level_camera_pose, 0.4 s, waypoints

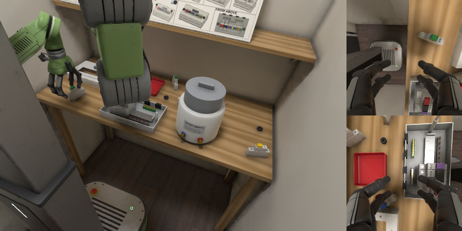R -172 537 797, 30 96 0, -30 9 -95, 58, tips 19 -37 147, 18 37 146, -18 38 147, -18 -37 146. L -395 525 686, 0 100 0, 35 0 94, 58, tips 18 37 146, 18 -36 147, -18 -38 147, -18 38 147. Base. Camera 1442, 6 68 73, 100 -8 0
R457634449530596500470509405058t500500500i500500500m500500500r500500500 L401631421500600500535500594058t500500500i500500500m500500500r500500500 B500500500

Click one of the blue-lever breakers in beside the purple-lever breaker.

R450637470537593501498502400058
